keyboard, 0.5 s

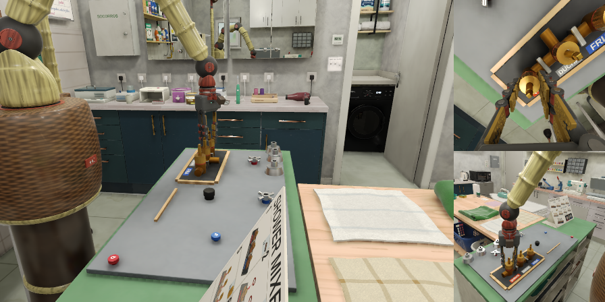R -74 339 1106, 0 100 0, -74 0 -68, 35. Base. Camera 1307, -1 33 94, 100 2 0

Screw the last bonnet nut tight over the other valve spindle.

> s1 e60 x10
